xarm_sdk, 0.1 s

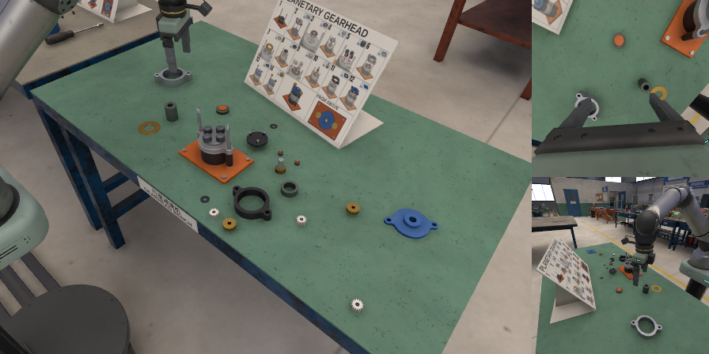R 628 7 976, 0 0 -100, -87 -50 0, 104. Base. Camera 13 -798 1509, 55 44 -71, 64 -77 3
arm.set_servo_cartesian([628.0, 7.4, 975.6, 179.8, 0.3, -60.0])
arm.set_gripper_position(802)
base.move(0.0, 0.0, 0.0)

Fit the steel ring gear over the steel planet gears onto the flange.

arm.set_servo_cartesian([651.3, 53.8, 960.6, 180.0, -0.2, -53.5])
base.move(0.0, 0.1, 0.0)
